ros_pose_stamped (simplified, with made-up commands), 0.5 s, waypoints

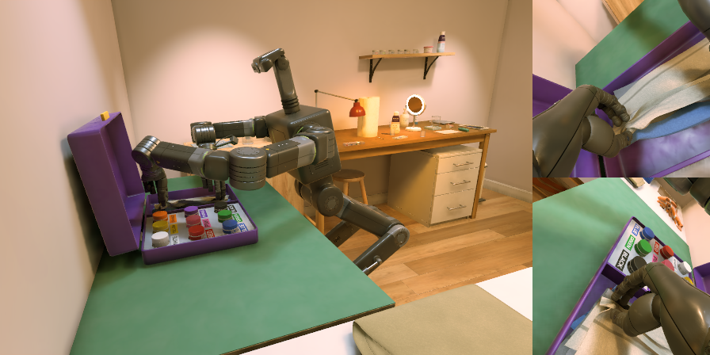R 407 113 50, 0 0 -100, -1 100 0, 12, tips 15 32 123, 24 59 126, 6 59 125, -10 41 62, -22 40 55. L 594 103 53, 0 0 -100, -1 100 0, 14, tips 16 -34 124, 23 -62 125, 6 -63 125, -10 -41 62, -22 -40 55. Base. Camera 548 1146 440, -28 -91 -31, -95 30 -4
right_pose: {position: {x: 0.4073, y: 0.1134, z: 0.0496}, orientation: {x: 0.003, y: -1.000, z: -0.001, w: 0.002}}
right_gripper: {position: 0.0117}
right_thumb: {thumb_x: 0.0151, thumb_y: 0.0324, thumb_z: 0.1233}
right_index: {index_x: 0.0242, index_y: 0.0587, index_z: 0.1264}
right_middle: {middle_x: 0.0061, middle_y: 0.0594, middle_z: 0.1246}
right_ring: {ring_x: -0.0100, ring_y: 0.0410, ring_z: 0.0624}
right_little: {little_x: -0.0217, little_y: 0.0400, little_z: 0.0551}
left_pose: {position: {x: 0.5937, y: 0.1034, z: 0.0528}, orientation: {x: -0.004, y: 1.000, z: -0.001, w: 0.001}}
left_gripper: {position: 0.0137}
left_thumb: {thumb_x: 0.0158, thumb_y: -0.0336, thumb_z: 0.1236}
left_index: {index_x: 0.0235, index_y: -0.0621, index_z: 0.1251}
left_middle: {middle_x: 0.0060, middle_y: -0.0625, middle_z: 0.1247}
left_ring: {ring_x: -0.0096, ring_y: -0.0409, ring_z: 0.0623}
left_little: {little_x: -0.0218, little_y: -0.0400, little_z: 0.0547}
base: {forward: 0.0000, left: 0.0000, turn_left: 0.000}

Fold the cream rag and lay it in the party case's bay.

right_pose: {position: {x: 0.4072, y: 0.1203, z: 0.0494}, orientation: {x: 0.002, y: -1.000, z: -0.002, w: 0.002}}
right_gripper: {position: 0.0281}
right_thumb: {thumb_x: 0.0154, thumb_y: 0.0252, thumb_z: 0.1241}
right_index: {index_x: 0.0232, index_y: 0.0687, index_z: 0.1254}
right_middle: {middle_x: 0.0061, middle_y: 0.0694, middle_z: 0.1256}
right_ring: {ring_x: -0.0100, ring_y: 0.0409, ring_z: 0.0659}
right_little: {little_x: -0.0208, little_y: 0.0386, little_z: 0.0592}
left_pose: {position: {x: 0.5938, y: 0.1115, z: 0.0530}, orientation: {x: -0.004, y: 1.000, z: -0.002, w: 0.002}}
left_gripper: {position: 0.0290}
left_thumb: {thumb_x: 0.0153, thumb_y: -0.0251, thumb_z: 0.1242}
left_index: {index_x: 0.0242, index_y: -0.0686, index_z: 0.1254}
left_middle: {middle_x: 0.0066, middle_y: -0.0684, middle_z: 0.1250}
left_ring: {ring_x: -0.0097, ring_y: -0.0407, ring_z: 0.0660}
left_little: {little_x: -0.0218, little_y: -0.0393, little_z: 0.0580}
base: {forward: 0.0000, left: 0.0004, turn_left: 0.000}
